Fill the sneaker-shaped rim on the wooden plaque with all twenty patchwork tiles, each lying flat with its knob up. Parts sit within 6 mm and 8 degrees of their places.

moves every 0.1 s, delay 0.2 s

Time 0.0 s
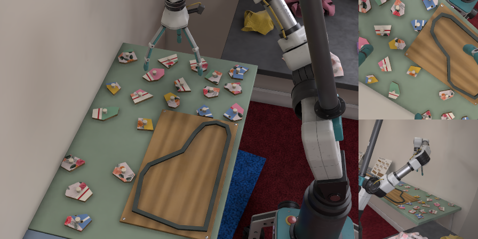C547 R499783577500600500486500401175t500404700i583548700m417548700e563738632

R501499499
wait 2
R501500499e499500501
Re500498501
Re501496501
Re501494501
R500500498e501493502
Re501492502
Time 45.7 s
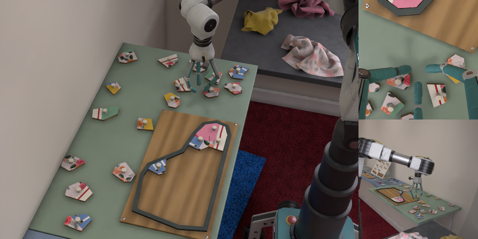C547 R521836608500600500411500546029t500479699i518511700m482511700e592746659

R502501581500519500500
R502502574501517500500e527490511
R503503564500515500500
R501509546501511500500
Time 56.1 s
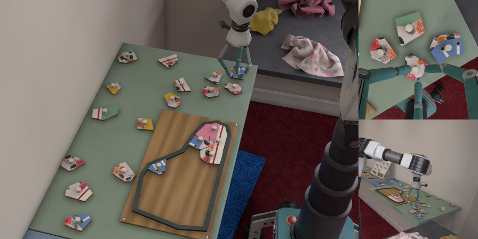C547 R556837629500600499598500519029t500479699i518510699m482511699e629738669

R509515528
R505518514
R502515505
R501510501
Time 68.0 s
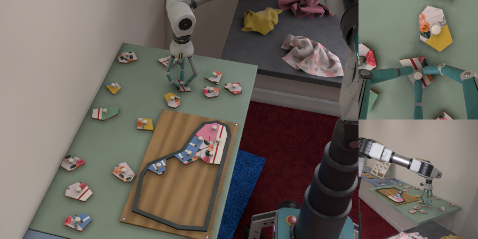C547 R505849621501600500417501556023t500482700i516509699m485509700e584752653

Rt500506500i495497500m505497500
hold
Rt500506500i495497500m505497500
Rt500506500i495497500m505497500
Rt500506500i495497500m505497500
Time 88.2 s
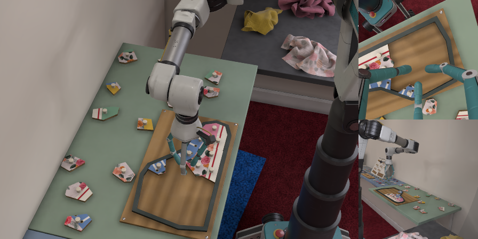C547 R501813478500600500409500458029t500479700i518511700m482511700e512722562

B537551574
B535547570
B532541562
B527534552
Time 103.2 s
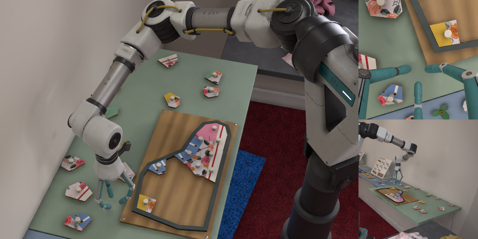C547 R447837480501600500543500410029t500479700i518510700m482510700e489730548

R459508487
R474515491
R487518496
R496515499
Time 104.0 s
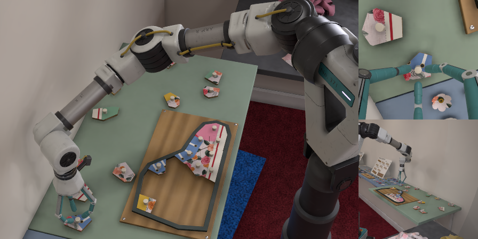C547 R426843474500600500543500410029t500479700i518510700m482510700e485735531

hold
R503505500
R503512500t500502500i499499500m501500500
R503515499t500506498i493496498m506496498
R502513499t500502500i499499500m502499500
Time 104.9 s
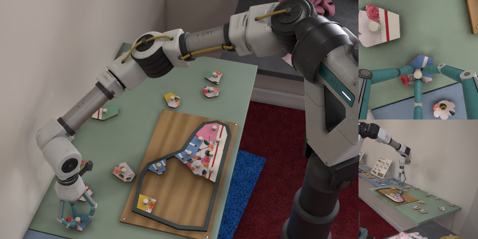C547 R426849474500600500543500410024t500481700i516509700m484509700e486738529

Rt500506500i495497500m505497500
Ri496497500
Rt500506500i496497500
Rt500506500i495497500m505497500
Rt500506500m505497500
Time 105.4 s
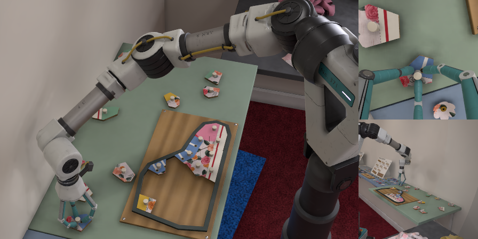C547 R426849474500600500543500410015t500486700i512507700m488507700e486738529

Rt500502500i495498500m501500500
Rt500505497i494497497m506497497
Rt500507497i492496496m508495496
R501499499
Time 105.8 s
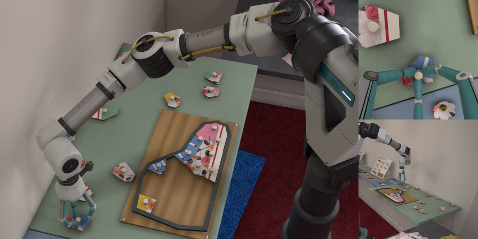C547 R426849474500600500543500410011t500489700i510506700m489507700e486738529

hold
hold
hold
R502488500
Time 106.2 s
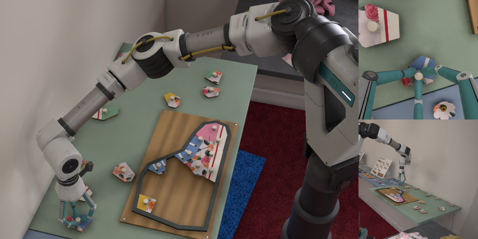C547 R426849474500600500543500410009t500490700i510506699m490506700e486738529

R503477500
R507468503500497500500
R513467508500493500500
R525471517500487500500
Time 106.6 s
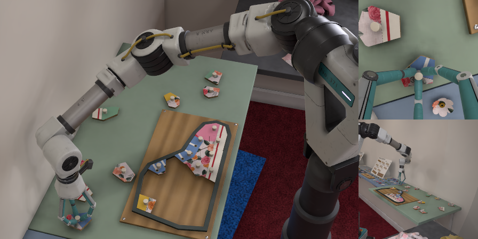C547 R427844474500600500543500410009t500490700i510506699m490506700e485735532

R536476526500481500500
R548484534500474500500e516481553
R556490539500470499500
R560494542500467499500
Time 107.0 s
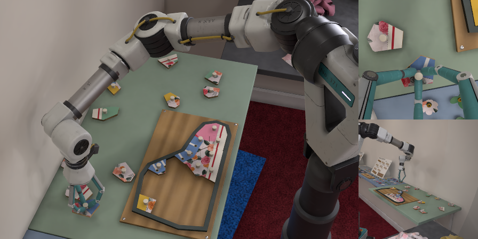C547 R437836482499600500560501420009t500490700i510506699m490506700e489729547

R562495543500467499500
R562496543500466499500
R562497542500466499500
R562498542500466499500
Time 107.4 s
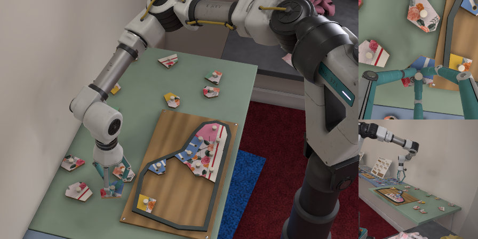C547 R459834498499600500588501453009t500490700i510506699m490506700e498723566

R563499543501467499500
R562500543500467499500
R561501542500467499500
R556502538500470499500
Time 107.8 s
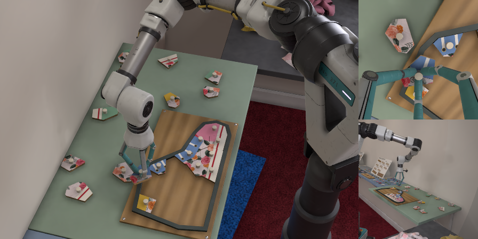C547 R480835513500600500600500491009t500490700i510506699m490506700e510716580

R548503532500474500500
R536507523500481500500
R524513515500487499500
R513518508
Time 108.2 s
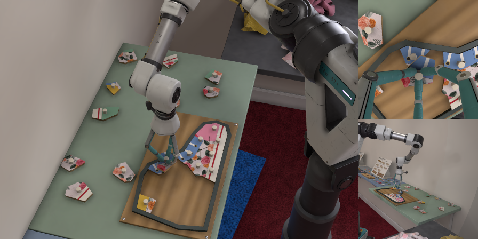C547 R494836522500600499598500518009t500490700i510506699m490506700e520709588

R506519503
R503514500
R502507500
hold
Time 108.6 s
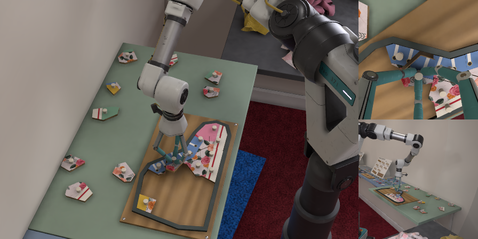C547 R497842524501600499597499523009t500490700i510506699m490506700e519711588

R501499500500500501500
hold
hold
hold
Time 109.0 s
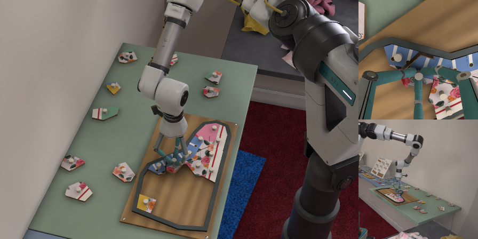C547 R497843525500600499597500523009t500490700i510506699m490506700e519711588

R501502499500498500500
R500504499500497500500
R500508499
R500509499
R501508500
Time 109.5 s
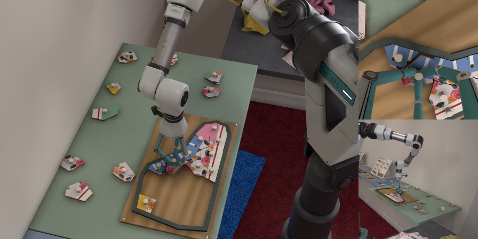C547 R497844525500600499597500525009t500490700i510506699m490506700e519712587

R500505501
R500503502
Rt500504499i495496498m506496498
Rt500501499i498499499m502499499
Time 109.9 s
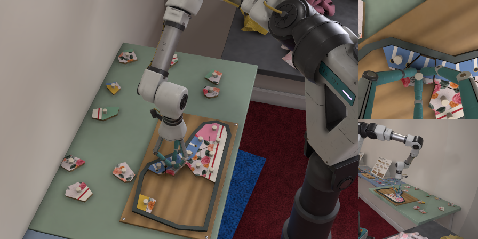C547 R497847525500600499597500526009t500490700i510506699m490506700e518713586

Rt500499500i501500500m499500500
Rt500499500i501501500m499501500
Rt500498500i502501500m498501500
Rt500498500i502501500m498501500
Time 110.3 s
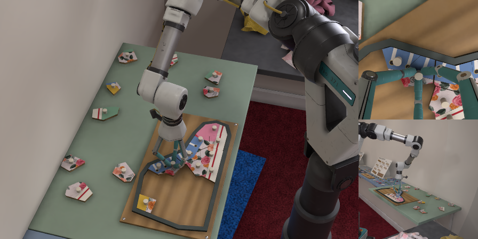C547 R496847525500600499597500526012t500489700i511506700m489507700e518713586

Rt500494500i505503500m496503500
Ri503502500m497502500
hold
hold
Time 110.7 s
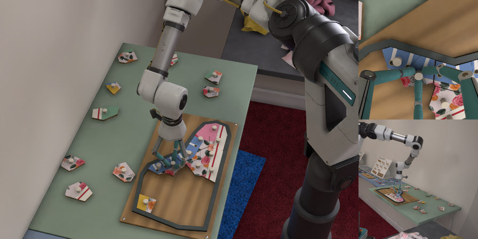C547 R496847525500600499597500526022t500483700i515509700m485509700e518713586

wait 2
R501489500t500497500i503502500m497501500
R501480500
R496473500501504501500
R488473500501510501500
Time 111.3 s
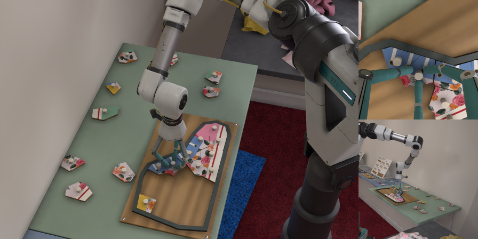C547 R496845525500600499597500526028t500480700i517510700m482510700e519712587

R474479500501521502500
R461487501500532503500
R448492502500542504500
R439494502499549504500e485505489
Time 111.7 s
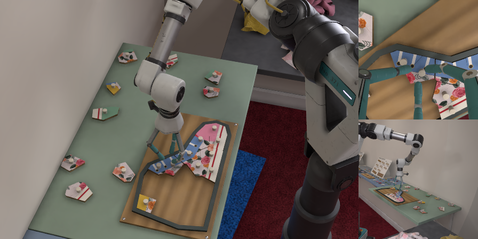C547 R489837526498600500600502506029t500479700i518511700m482511700e520709588

R434495502499552505500
R432496502498554505500
R432497503498554506500
R433497503497553506500
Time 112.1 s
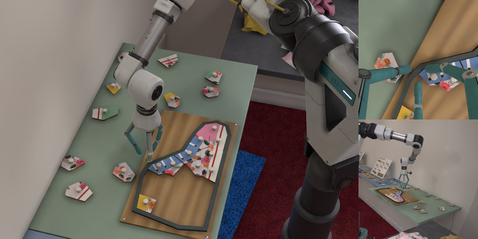C547 R470836527494600501590506456029t500479700i518511700m482511700e514711584

R432497503497548506500
R432498503497542506500
R432499502498531506500
R434500502498521506500
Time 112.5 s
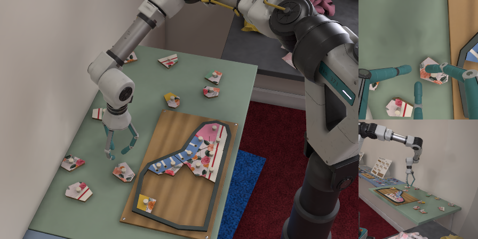C547 R446836528490599503549508413029t500479700i518511700m482511700e507717577

R440501502499511505500
R448503502
R462509502501501502500
R475515501
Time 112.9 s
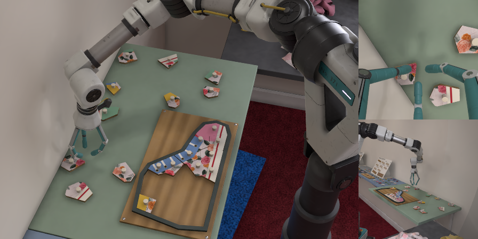C547 R421837530486599504526507404029t500479700i518511700m482511700e500722567

R488517500
R496515500
R500509500
R502504500
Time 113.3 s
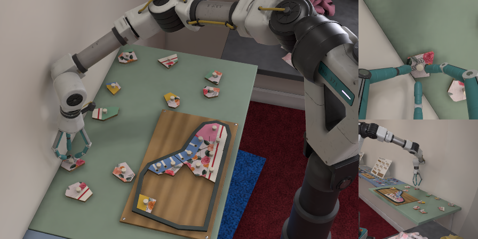C547 R414842530485599504526508404029t500479700i518511700m482511700e496727561

hold
hold
R502498499
hold
